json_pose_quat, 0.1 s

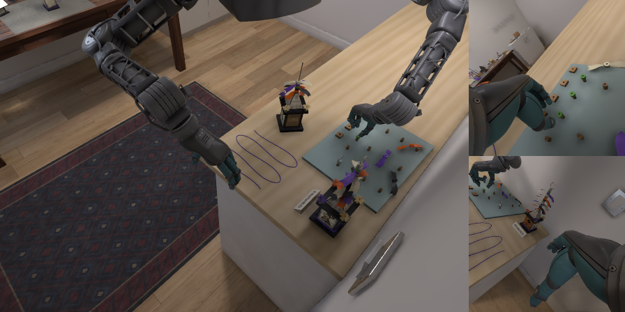R 412 -385 1016, 1 0 -100, 78 63 0, 96, tips 15 -12 123, 21 106 124, 4 106 125, -13 107 122. L 370 168 871, -1 0 -100, 98 -20 -1, 27, tips 15 -26 124, 24 -68 126, 7 -68 125, -10 -40 66. Base. Camera 815 -533 1612, -55 28 -79, 43 90 1
{"right": {"position": [0.412, -0.385, 1.016], "rotation": [0.004, 0.432, 0.902, 0.000], "gripper": 0.096, "thumb": [0.015, -0.012, 0.123], "index": [0.021, 0.106, 0.124], "middle": [0.004, 0.106, 0.125], "ring": [-0.013, 0.107, 0.122]}, "left": {"position": [0.370, 0.168, 0.871], "rotation": [0.005, -0.774, -0.634, 0.002], "gripper": 0.027, "thumb": [0.015, -0.026, 0.124], "index": [0.024, -0.068, 0.126], "middle": [0.007, -0.068, 0.125], "ring": [-0.010, -0.040, 0.066]}, "base": [0.000, 0.000, 0.000]}

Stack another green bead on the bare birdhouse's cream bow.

{"left": {"position": [0.371, 0.170, 0.867], "middle": [0.007, -0.069, 0.126], "ring": [-0.010, -0.040, 0.065]}}
